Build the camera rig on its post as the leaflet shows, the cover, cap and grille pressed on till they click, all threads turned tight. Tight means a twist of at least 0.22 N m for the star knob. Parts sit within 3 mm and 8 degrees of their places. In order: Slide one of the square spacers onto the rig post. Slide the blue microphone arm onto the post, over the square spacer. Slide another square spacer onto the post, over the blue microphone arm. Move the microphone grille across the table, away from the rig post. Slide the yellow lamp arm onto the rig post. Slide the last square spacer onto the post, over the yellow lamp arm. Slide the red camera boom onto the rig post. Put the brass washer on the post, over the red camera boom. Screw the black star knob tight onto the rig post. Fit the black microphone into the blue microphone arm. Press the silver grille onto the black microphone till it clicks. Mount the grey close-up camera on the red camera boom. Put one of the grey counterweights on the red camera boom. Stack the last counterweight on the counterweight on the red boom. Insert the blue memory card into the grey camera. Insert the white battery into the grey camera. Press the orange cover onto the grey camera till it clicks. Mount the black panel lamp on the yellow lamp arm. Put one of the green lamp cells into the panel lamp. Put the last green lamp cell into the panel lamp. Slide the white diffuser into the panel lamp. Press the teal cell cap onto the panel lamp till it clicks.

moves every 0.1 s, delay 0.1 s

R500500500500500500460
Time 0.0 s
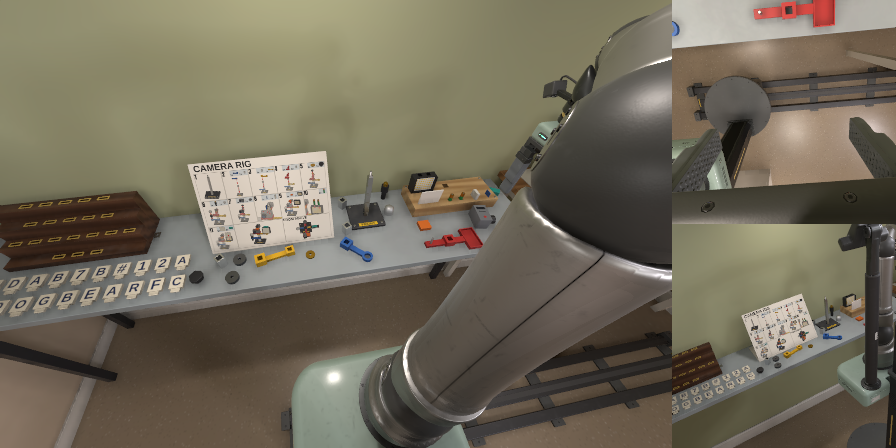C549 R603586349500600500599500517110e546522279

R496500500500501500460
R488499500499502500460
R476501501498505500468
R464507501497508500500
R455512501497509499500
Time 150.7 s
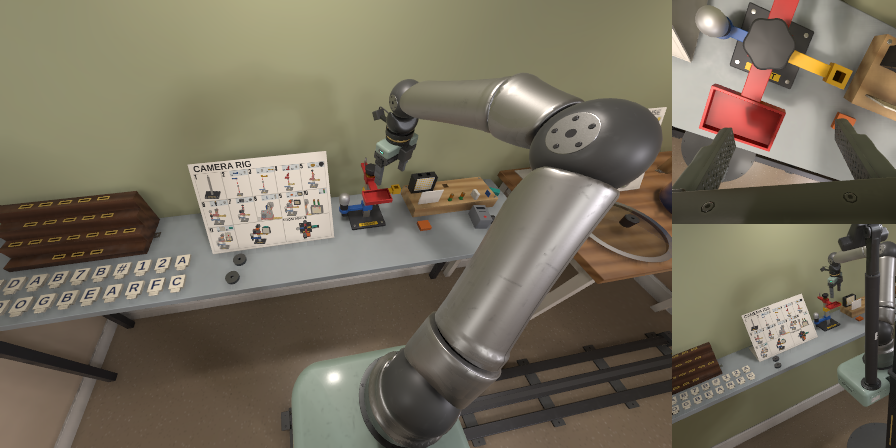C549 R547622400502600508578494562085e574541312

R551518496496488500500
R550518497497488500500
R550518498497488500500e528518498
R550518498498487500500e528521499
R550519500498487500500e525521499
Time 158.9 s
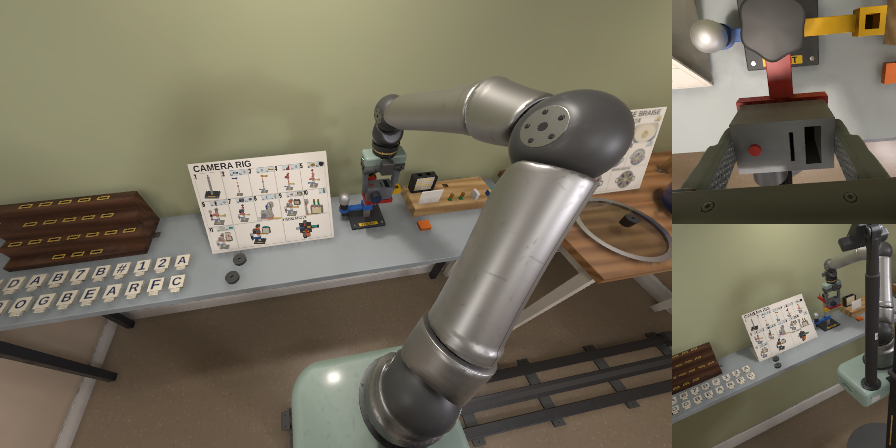C549 R535628393500600499598500517075e567539314

R500501500499500500508
hold
hold
R500496500
R500488500
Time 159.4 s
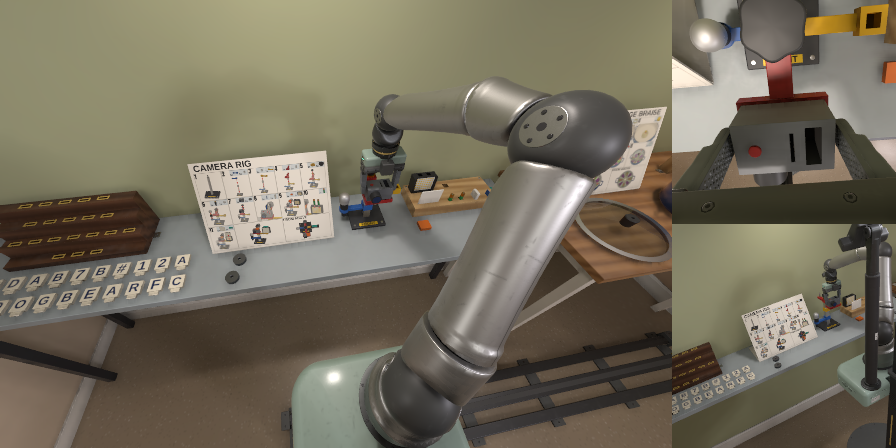C549 R535628393500600498598500517083e567539315

R500480500e499495494
R499475500e498494492
R494476499501500500475e495493492
R483482496e492493493
R471491493502500500500e488493495
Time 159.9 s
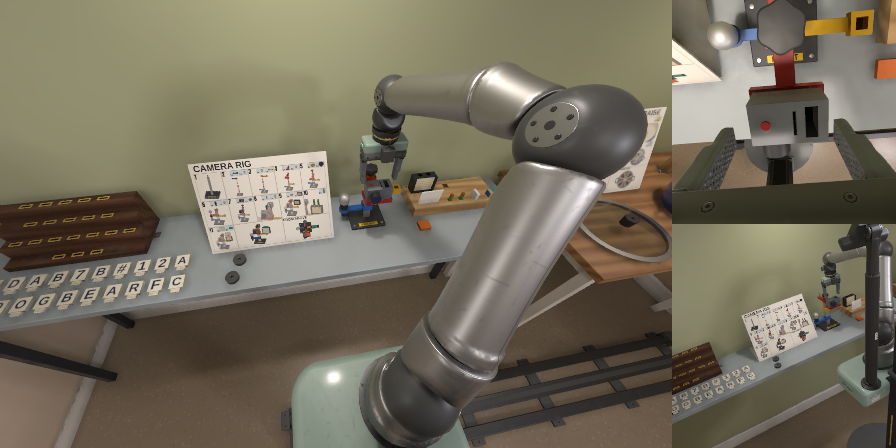C549 R533617393500600500598500517083e565537311

R459501490503500500500e485494497
R451509487503500501500
R448513487503500501500
R449516487503500501500
R450518487503500501500
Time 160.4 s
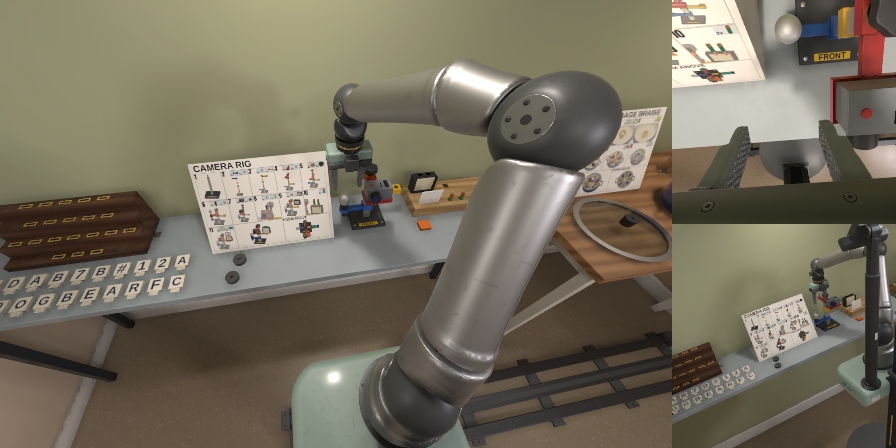C549 R509620387499600505598500517058e556534311

R451520487503500501500e482503512
R451521488503500501500e482505514
R451522488504500501500e478506515
R451523487504500501500
R451523487503499501500
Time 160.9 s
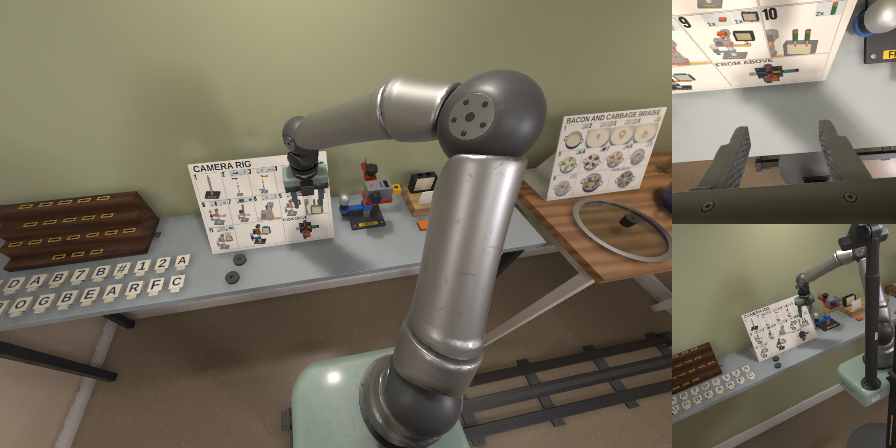C549 R481632379498599511599500517058e545536317

R452524488503499501500
R453525488503500501500
R453526488503500501500e468515516
R453527489504500501500e466517515
R454528489504500501500e463518513
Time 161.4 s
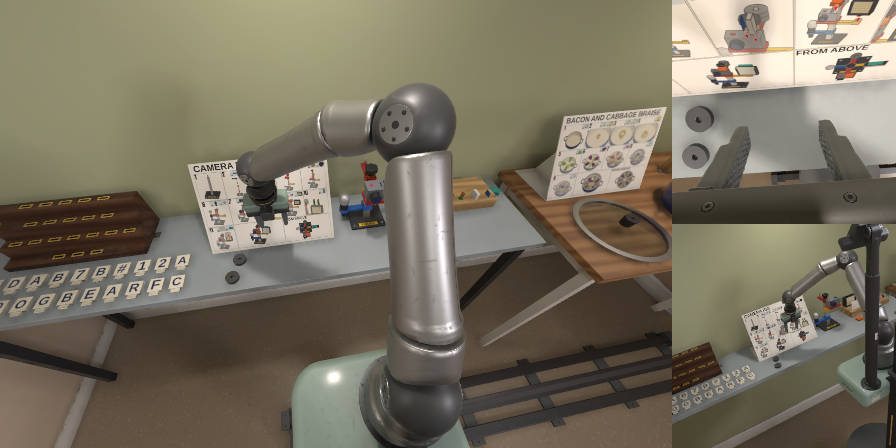C550 R455646373497599516598500518058e528542326

R455529488503500501500
R456531489503500501500
R459532490504500501500
R462534490504499501500
R469533492e468524505
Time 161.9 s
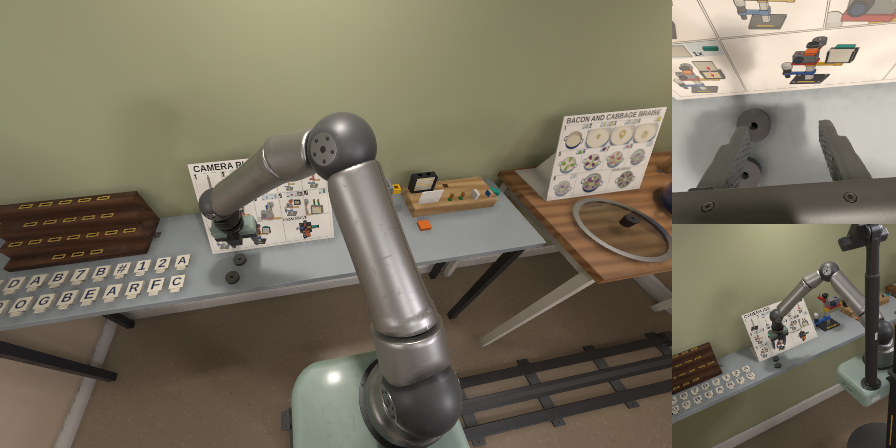C549 R431664366496597523598500518058e506553331

R481528495502500500500e478520505
R491519498
R497509499501500501500
hold
hold
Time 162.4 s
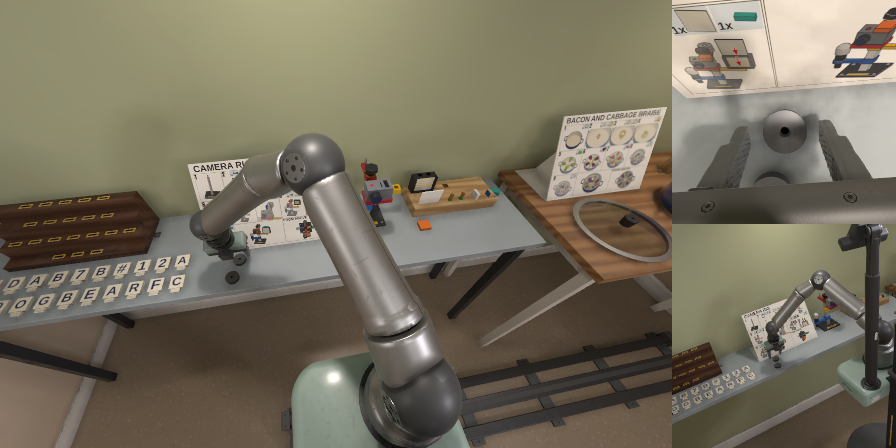C550 R423675365496597525598500518058e495562333

hold
R500507500
R500513499
R500514499
R501511500
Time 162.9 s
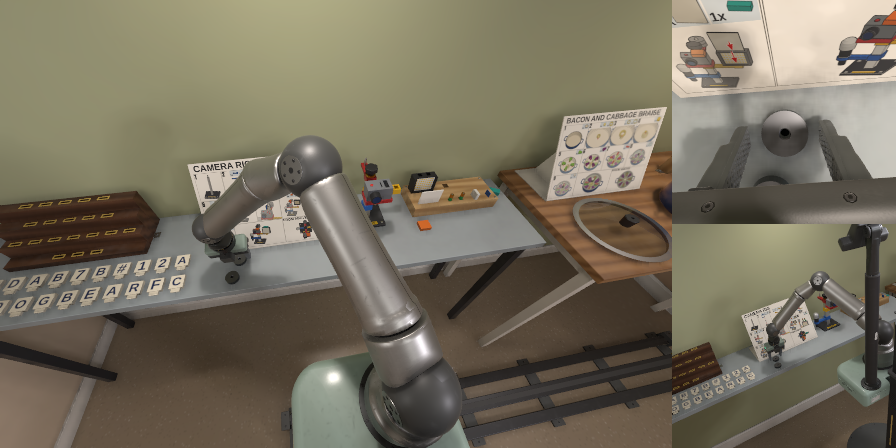C550 R423678364495597525598500518058e494563333

R500506501
hold
hold
R500500500500500500460
R500500500500500500460
R500500500500500500460
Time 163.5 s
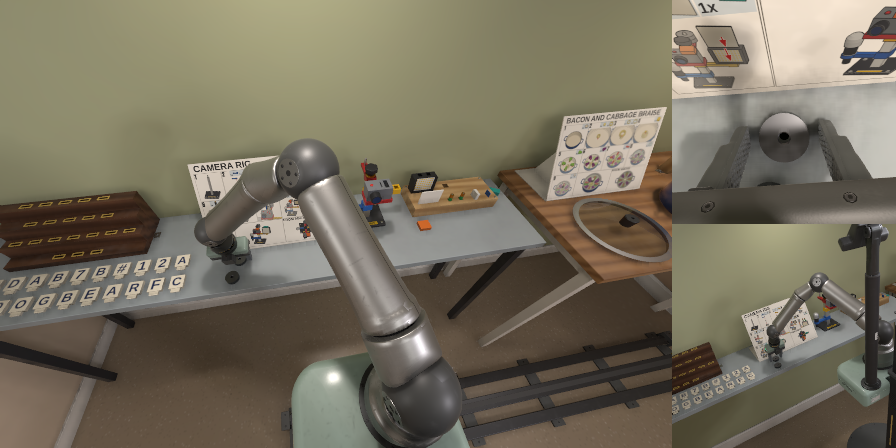C549 R423680364495597525598500518047e493565334

R500500500500500500490
R500500500500500500490
R500500500500500500490
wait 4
R500489500
R502477500
R509465501
R518458504e527474493
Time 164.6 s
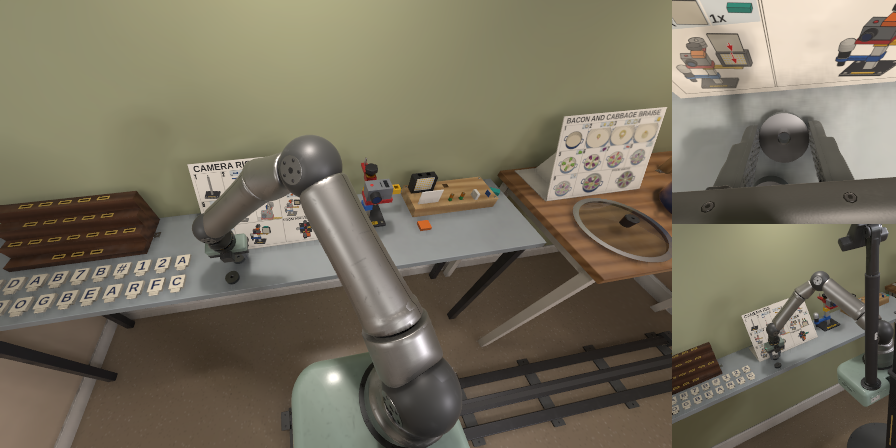C549 R423675364495597526598500518041e495562333

R528457507e534472492
R536461510e537472490
R540465513e537475489
R543468516e537478489
R544471518e536481489
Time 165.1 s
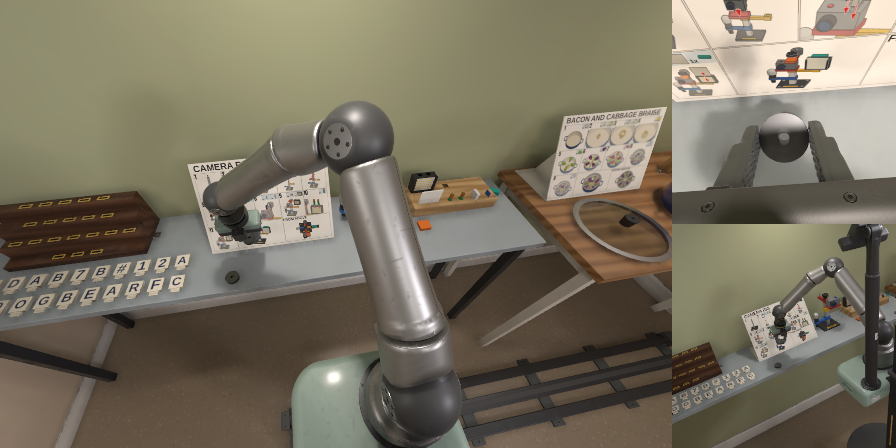C549 R440654369495597526598500518041e513546327

R544474520e534484489
R545476522e532487489
R545477523e531489489
R545479524e529492491
R545480526
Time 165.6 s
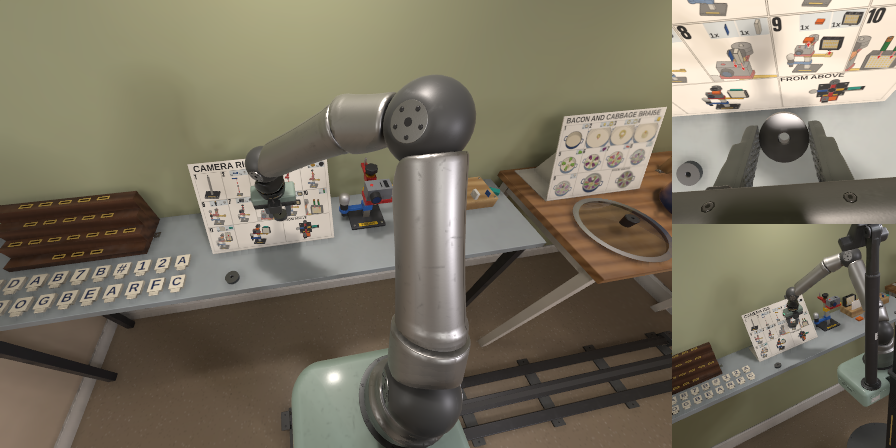C549 R464639380495597525598500518041e532538321

R544481527
R544482528
R543483530
R543484531500501499500e522506504
R543485532
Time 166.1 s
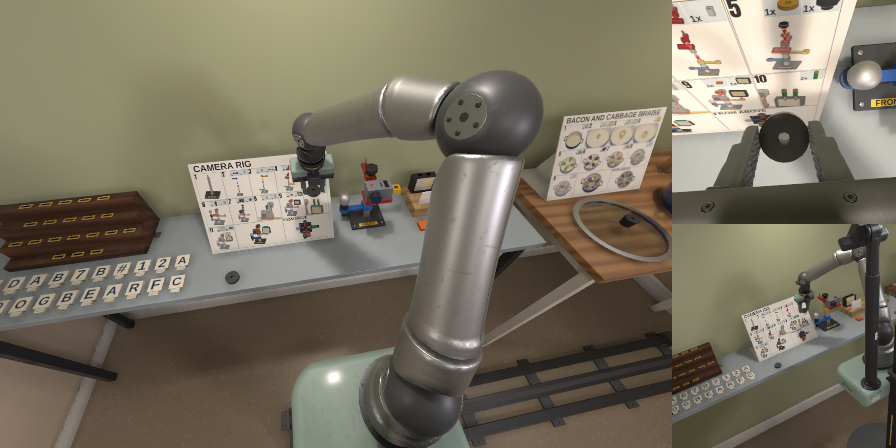C549 R489629396495597525598500518041e546536318

R543486534
R541488535500500500500
R540489536
R540491536
R538492536
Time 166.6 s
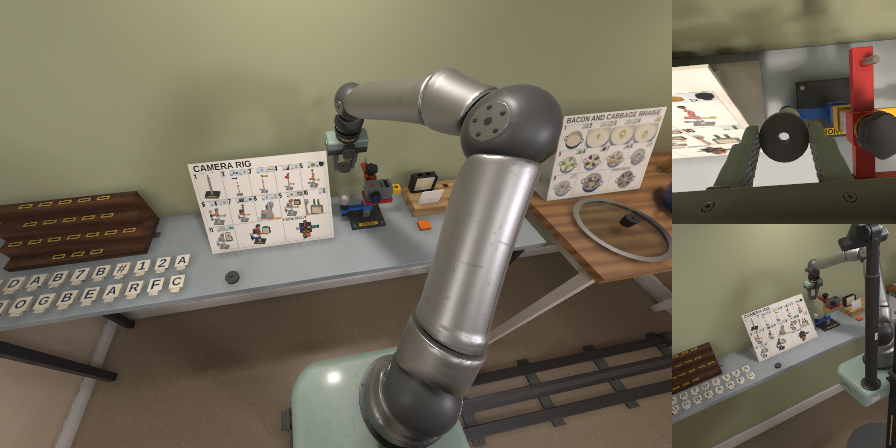C550 R512621415496597525598500517041e556542323

R533496534e512521520
R527501529
R517506518
R507510508
R501507503500500500500
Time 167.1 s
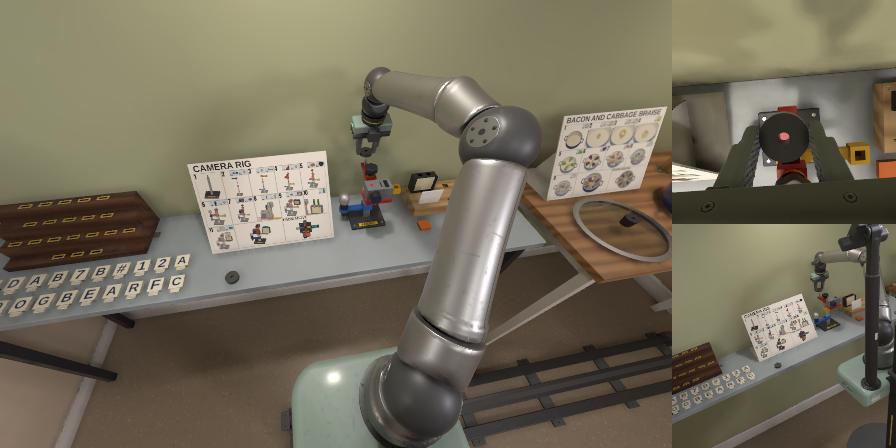C550 R528621431496597525598500517041e562551332

hold
hold
hold
hold
R500500499
R500502499
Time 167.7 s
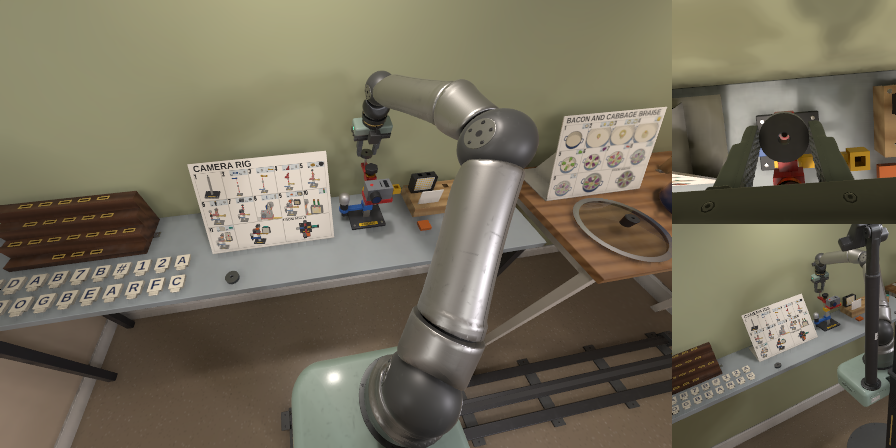C550 R529623432496597525598500517041e562552333

R500504499501500500500
R500505500
R500504500
R500505500
R500505500
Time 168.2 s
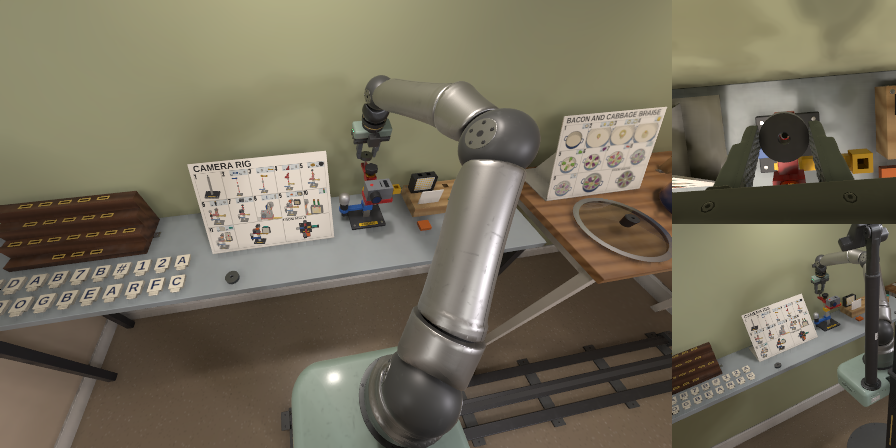C550 R529625431496597525598500517041e562552333

R500505500
R500506500
R500506500
R500505500
R500504500
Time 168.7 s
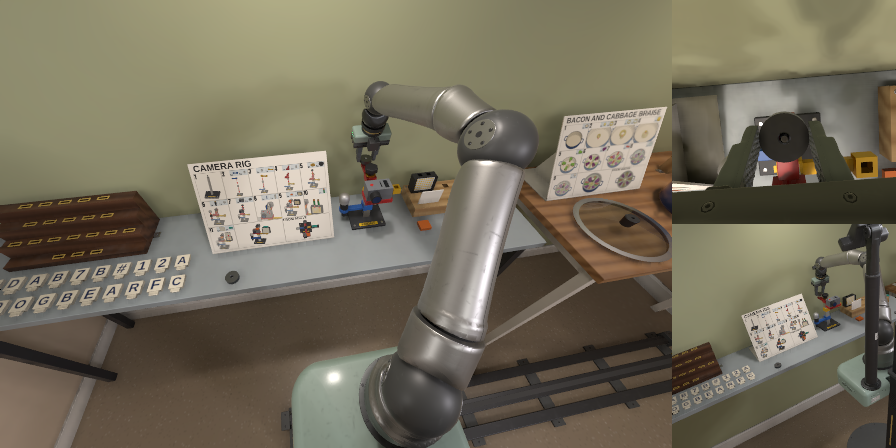C549 R529628431496597525598500517041e562553333

R500505500
R500505500
R500505500
R500505500
R500505500
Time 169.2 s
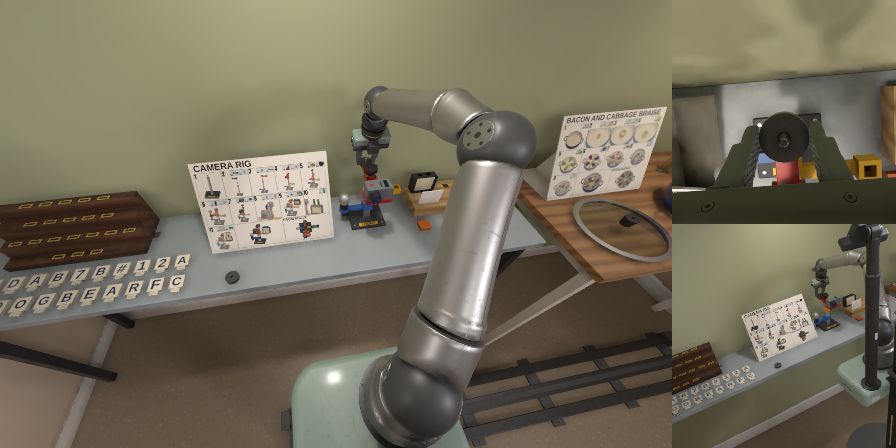C549 R529631431496597526598500517041e563554334

R500503500
hold
hold
R500500500500500500510
R500500500500500500508
hold
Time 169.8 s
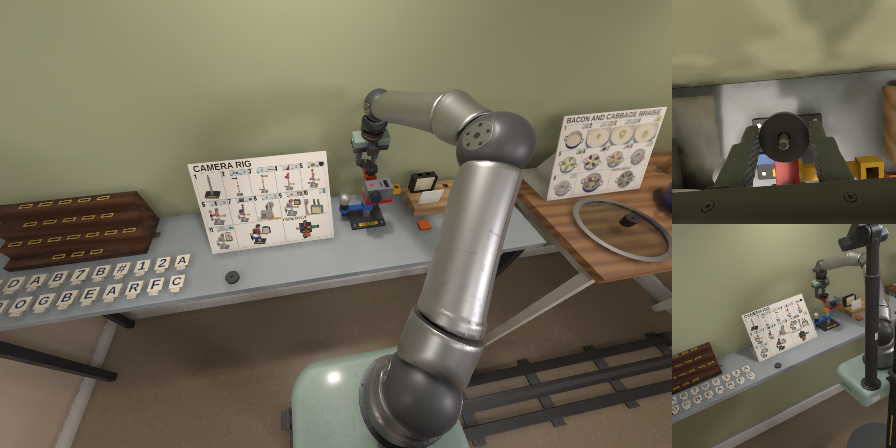C549 R529632431496597525598500517051e563554334

hold
R500499500
R500490500
R499480499
R497475497
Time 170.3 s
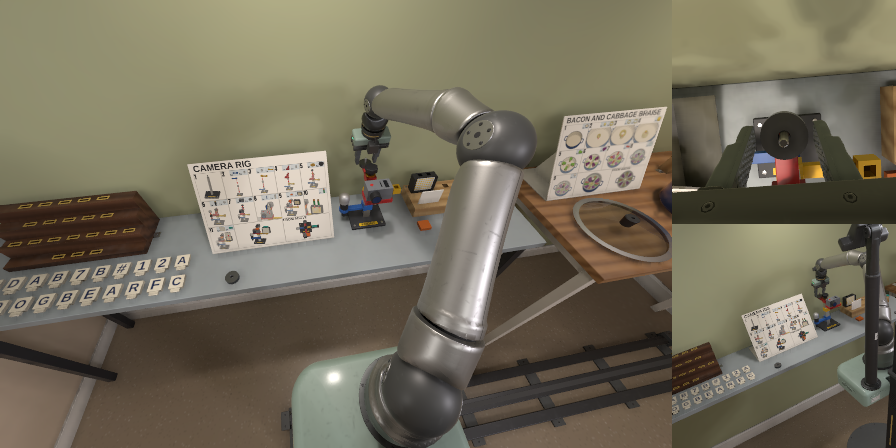C550 R529629431496597525598500517049e562554334

R493476495500500500509e498492493
R482483487e496489490
R472492478e491484487
R463500472e487483486
R459506468e485484486
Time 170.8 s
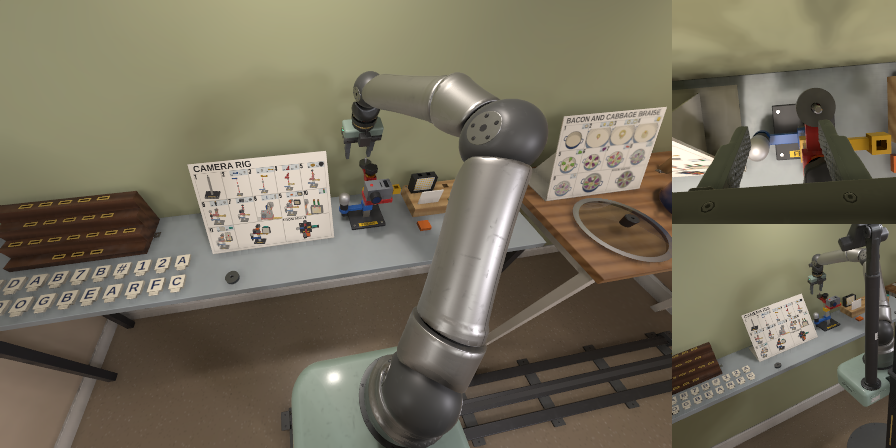C549 R519620424496597526598500517058e560548329

R458510467e484486488
R458511467e483487490
R458513468e482490492
R458515468e482492494
R458516468e481494495
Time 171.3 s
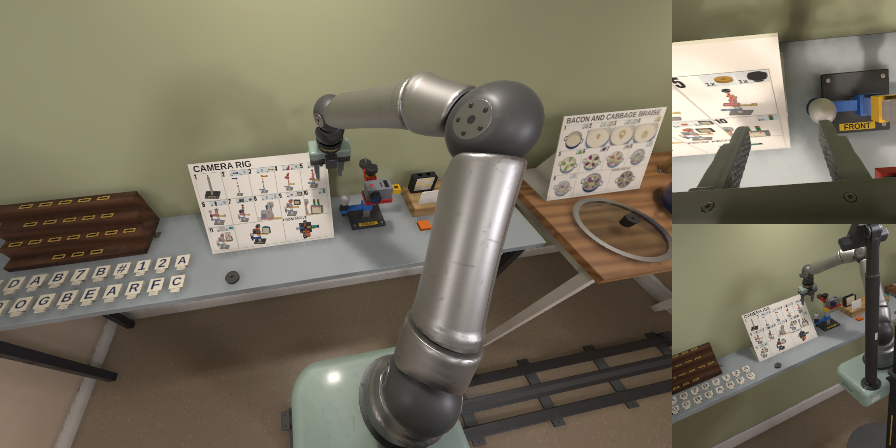C549 R496627406496597526598500517058e550540323

R459517468e480495497
R459517468e479497498
R459518468e477499500
R459519469e476501501
R460519469e475502502
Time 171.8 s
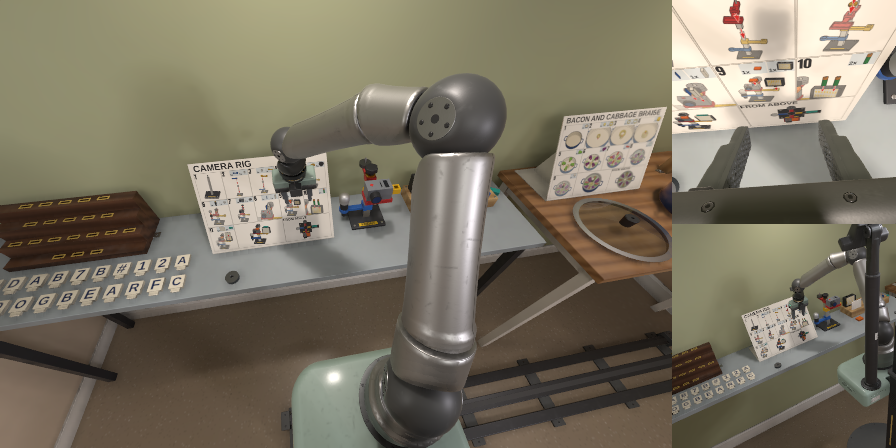C549 R473636388496597526598500517058e538538321

R460520468e474504504
R460521469e472506505
R460522469e471507505
R461522469e469509504
R461524470e468511504
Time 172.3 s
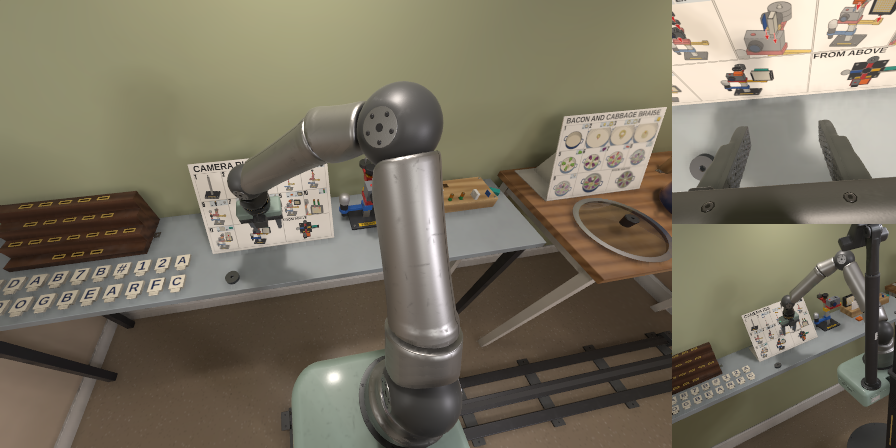C549 R451648370496597525598500517058e523540323

R461525471e466514504
R462526471e465515504
R463528471e464517503
R466530473e465519502
R470531476e467520501
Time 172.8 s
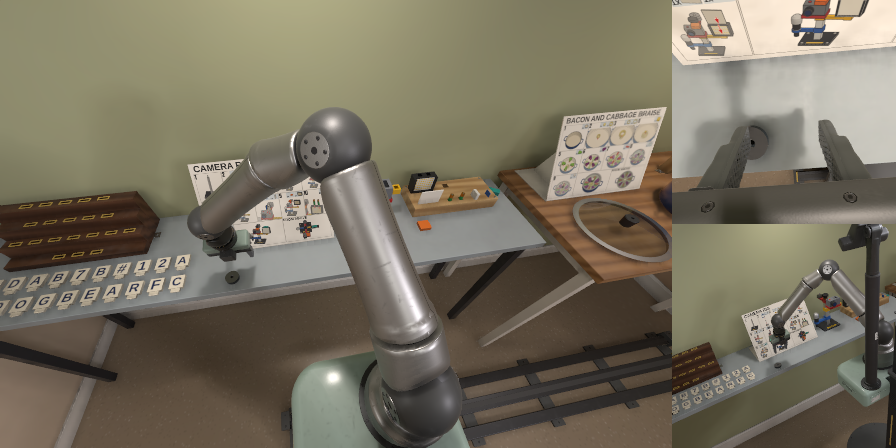C549 R429663354496597525598500517058e503549325

R479527484e475518501
R488521491e484513502
R496512496
hold
R500500500
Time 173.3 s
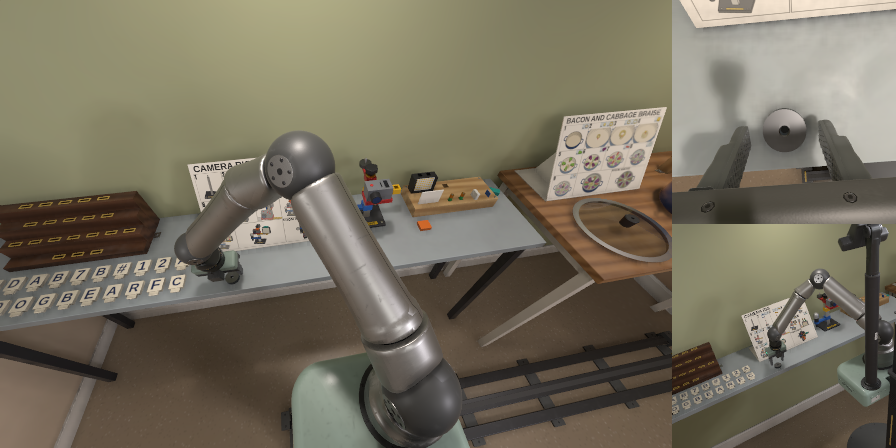C549 R422674348496597526598500517058e491557326

hold
R500501500
R500507500
R500514501
R500515501
R500511500
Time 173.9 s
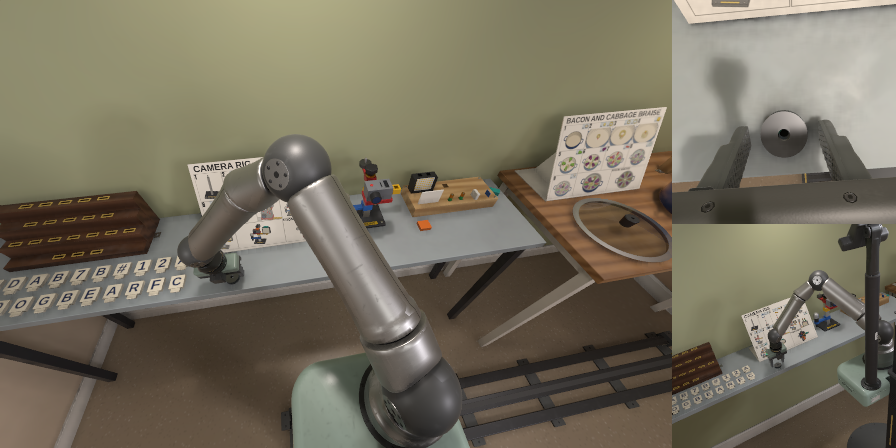C550 R422678348496597525598500517058e490559327

R500506500
R500502500
hold
R500499500500500500460
R500500500500500500460
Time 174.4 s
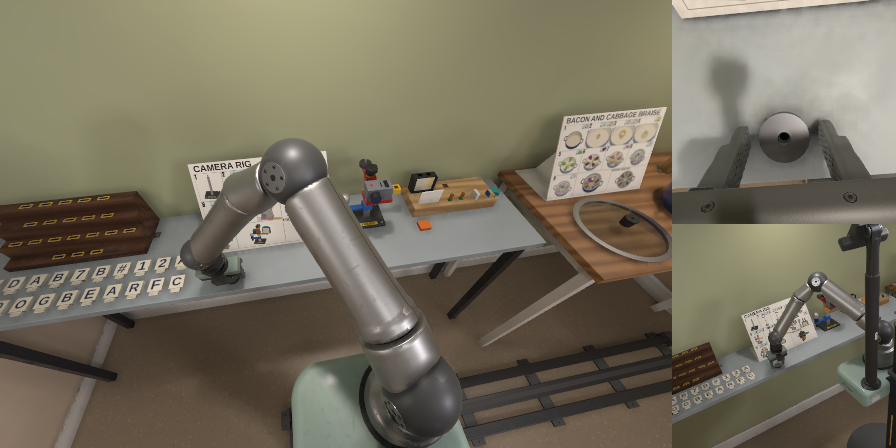C549 R421680348496597525598500517057e488560327

R500500500500500500460
R500500500500500500490
R500500500500500500490
R500500500500500500490
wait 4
R500490500
R502480501
R509472506
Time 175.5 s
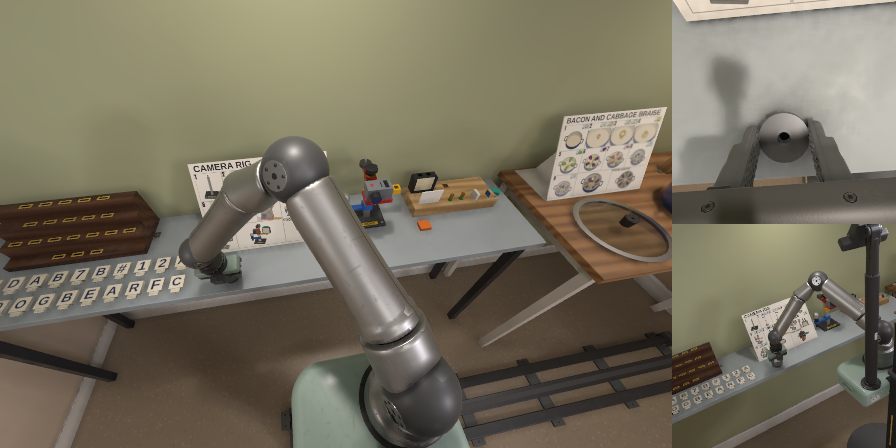C550 R422678348496597525598500517041e489559327

R516469513
R525469520e532481501
R532470525e537481501
R536472528e537481499
R537473528e536483498
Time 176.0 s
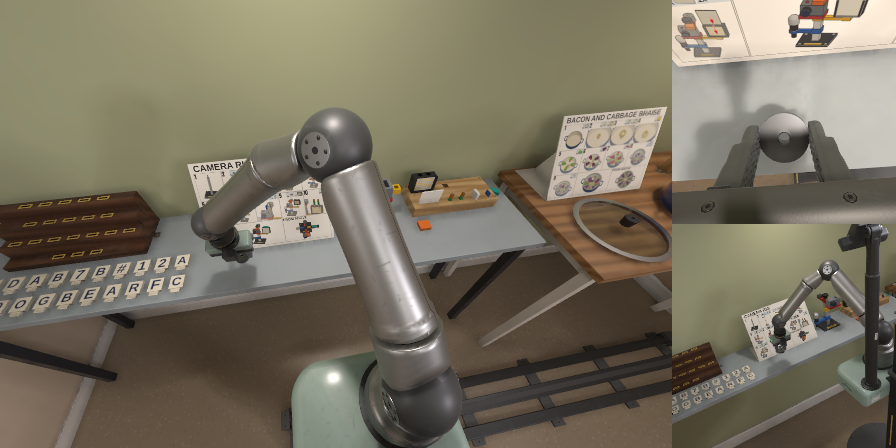C550 R434661358495597526598500518041e504549326

R538475529
R538477530
R538478530
R539478530
R540479531e531494497
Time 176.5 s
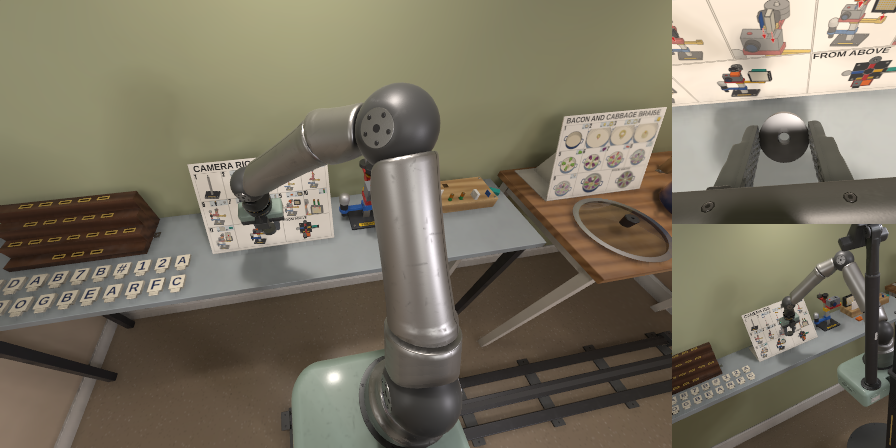C550 R455648374496597525598500518041e522541324

R539480531e530496498
R539480531e527497497
R539480530e525498497
R540481531e524499499
R540482531e523501500
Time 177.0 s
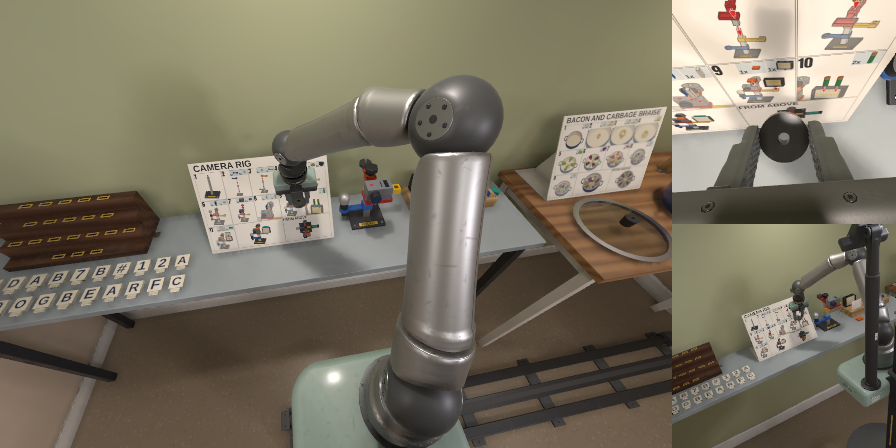C549 R477636391495597525598500518041e538539322

R540483532
R540483531
R540483531
R540484531
R540485531e519510508
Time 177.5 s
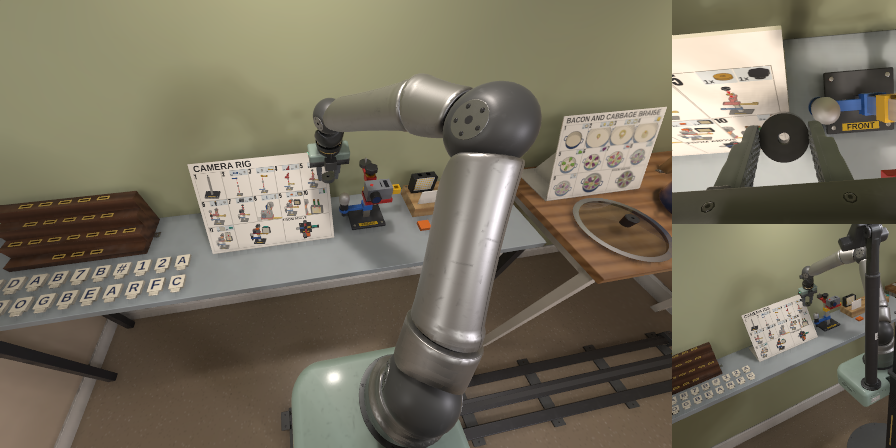C549 R500627409495597525598500518041e550540323

R541486531
R542487532
R539488531
R536492528
R530497523
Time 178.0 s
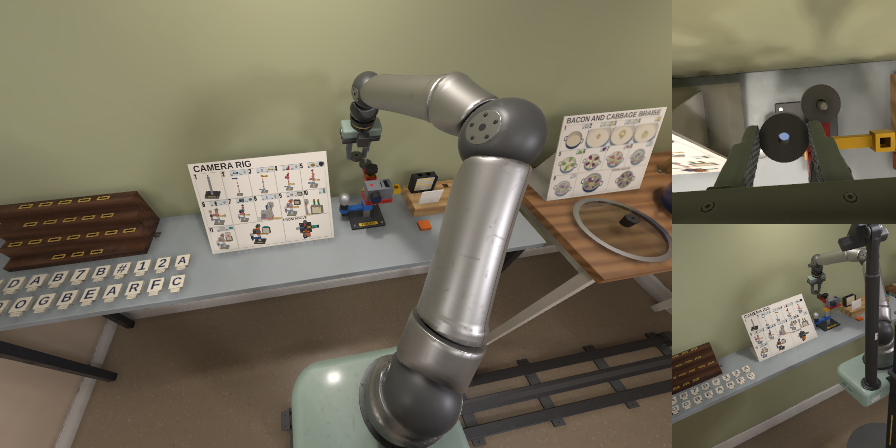C550 R522620426495597525598500517041e559547328

R517504514
R507510506
R502507502
hold
hold
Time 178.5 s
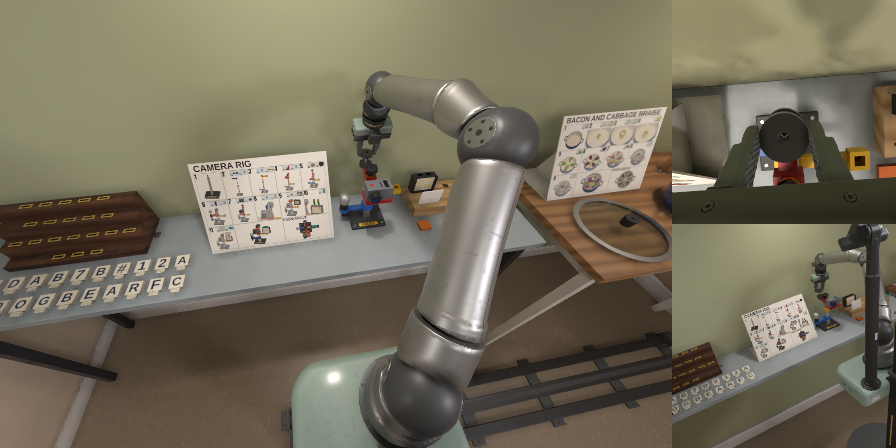C549 R529622431496597525598500517041e561552332

hold
R500502500
R500504500500501500500e504503501
R500505500e504503501
R500505500
R499505499
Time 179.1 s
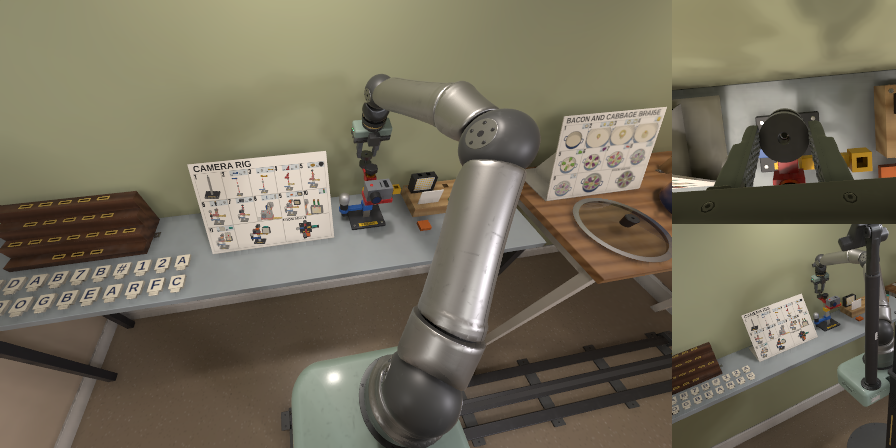C550 R529624432496597525599500517041e562553333

R500505499
R500505500
R500505500
R500505500
R500505500
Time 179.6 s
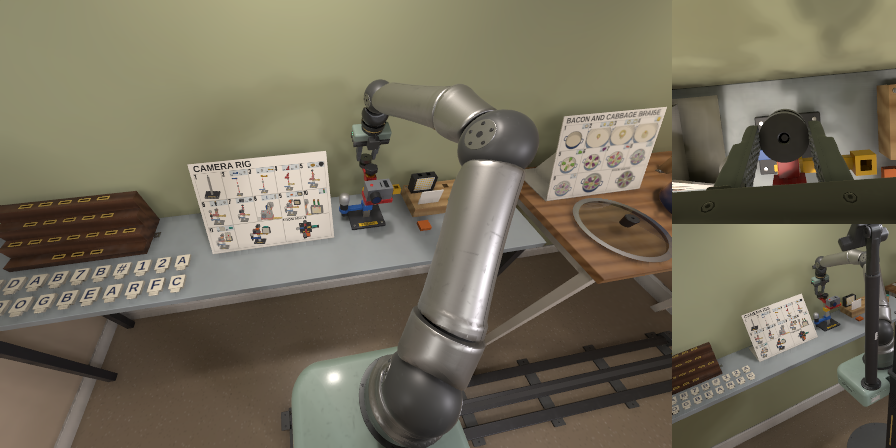C550 R529627431496597525599500517041e563553333

R500505500
R500504500
R500503500
hold
hold
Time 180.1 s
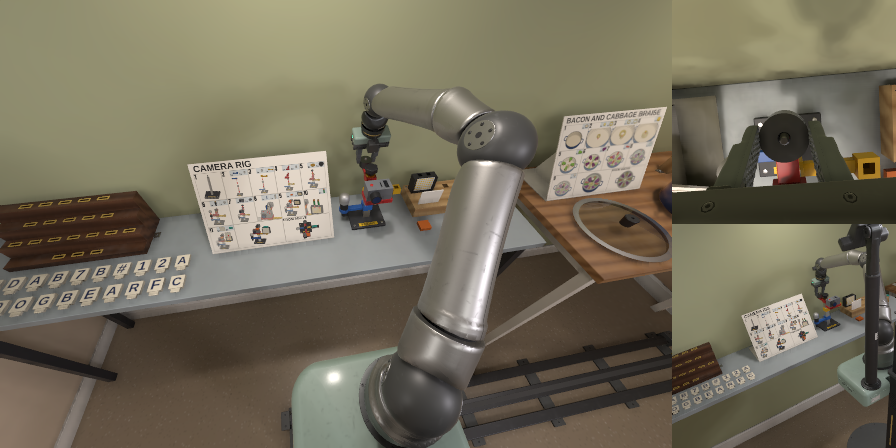C549 R529629431496597525599500517041e563554334

R500500500500500500510
R500500500500500500508
hold
hold
R500499500
R500494500
